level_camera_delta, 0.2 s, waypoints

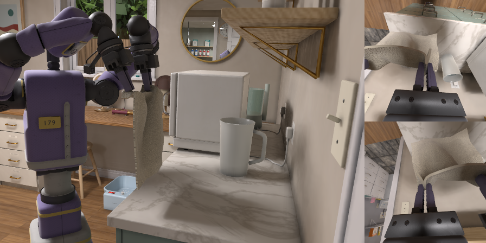R -139 80 791, 45 88 -15, 31 0 95, 5. L -100 89 904, 18 98 -7, 30 1 95, 5. Camera 1280, 1 21 98, 100 -4 0

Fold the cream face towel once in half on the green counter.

R500500500500500500501 L500500500500500500501
